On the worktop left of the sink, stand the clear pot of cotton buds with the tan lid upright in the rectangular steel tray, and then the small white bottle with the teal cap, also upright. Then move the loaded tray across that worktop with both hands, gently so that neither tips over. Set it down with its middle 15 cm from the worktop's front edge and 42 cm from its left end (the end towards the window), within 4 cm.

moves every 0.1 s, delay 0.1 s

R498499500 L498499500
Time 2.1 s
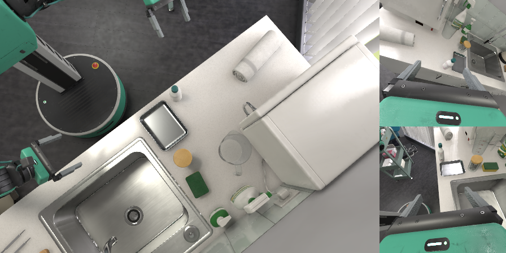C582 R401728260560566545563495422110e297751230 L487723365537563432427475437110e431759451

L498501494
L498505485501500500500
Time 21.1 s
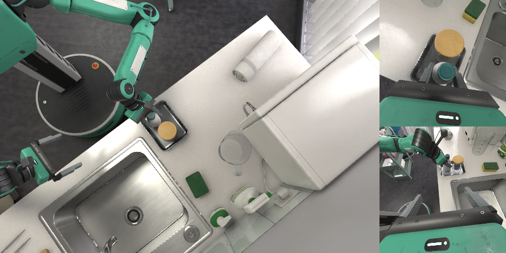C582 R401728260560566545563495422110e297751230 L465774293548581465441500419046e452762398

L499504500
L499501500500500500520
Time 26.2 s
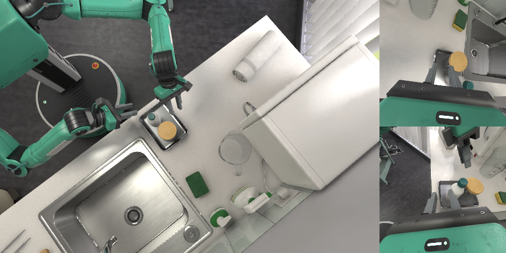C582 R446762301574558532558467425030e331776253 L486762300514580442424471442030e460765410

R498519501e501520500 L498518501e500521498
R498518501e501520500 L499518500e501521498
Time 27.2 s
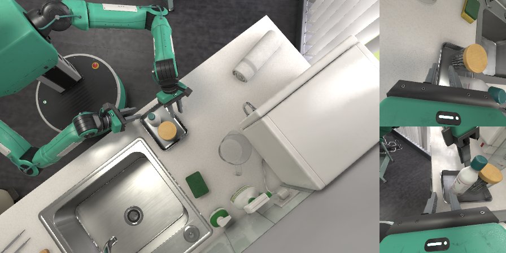C582 R446779301574558532558468425030e332794252 L486778300514580442424471442030e461783409

hold
R503506501500500500494 L501506497500500500494
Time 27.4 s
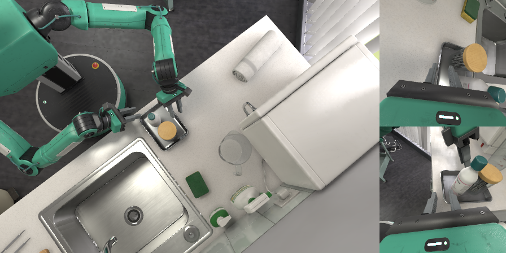C582 R446779301574558532558467425030e332794252 L486778300514580442424471442030e461783409

R507512501 L503512495
R509515501 L503515494501499500500
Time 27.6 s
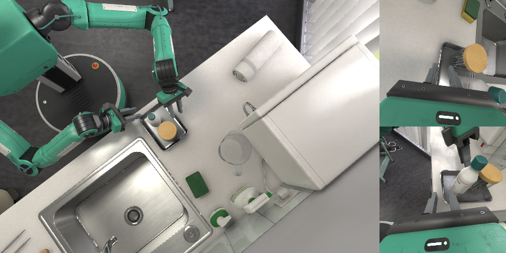C582 R446780301574558532558467425024e332794253 L486779300514580442424471442025e461783409

R508513501500500499500 L502514495
R506511502 L501512496500500500500
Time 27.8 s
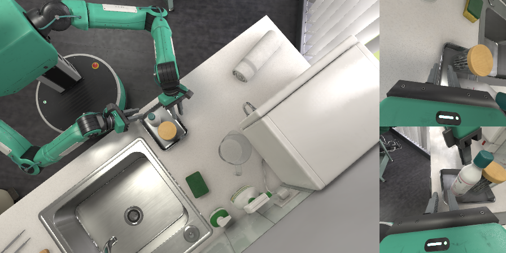C582 R448783301574559532558468425024e332795254 L487783298514580442425471441024e460785409

R503509502 L500509497
R502508502 L499508498
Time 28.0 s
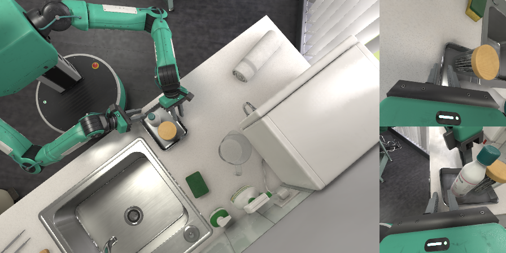C582 R450786301575558532558467425024e332797255 L488786298514581442425471441024e460786408

R501507501 L499507498
R500504500 L499504499
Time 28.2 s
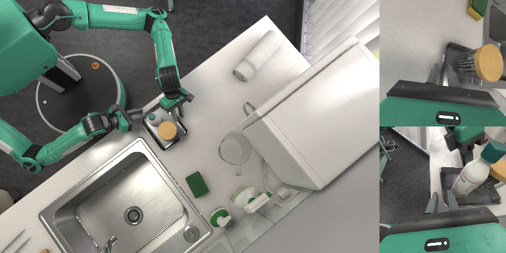C582 R451788302575558532558467425024e332797255 L488788297514580442425471441024e459787408

hold
hold
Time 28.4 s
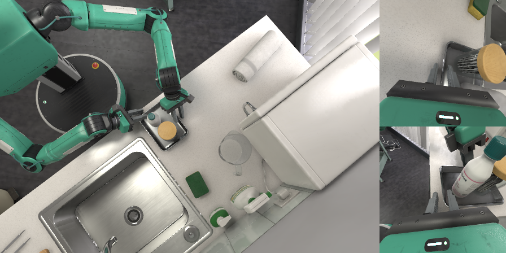C582 R451789302575558532558467425024e332798256 L488789297514580442425471441024e459787408

R499499500500500500476 L499499501500500500476
hold
